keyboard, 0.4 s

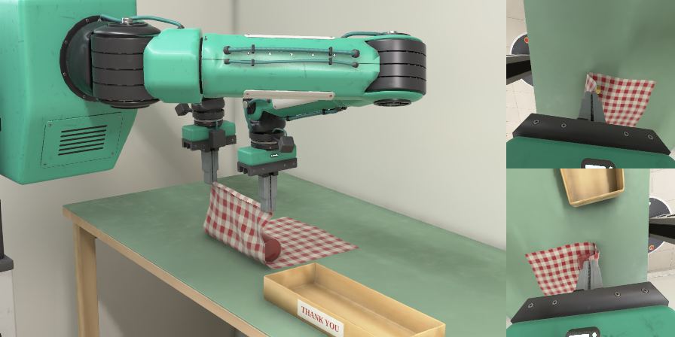R 33 479 1554, 3 100 1, -84 3 -54, 2. L -91 476 1744, 2 100 1, 84 -2 54, 2. Base. Camera 611, 0 25 97, 100 -1 0

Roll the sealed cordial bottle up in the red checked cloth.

R> d48 f27 w32 x2 L> d51 f28 w33 x1
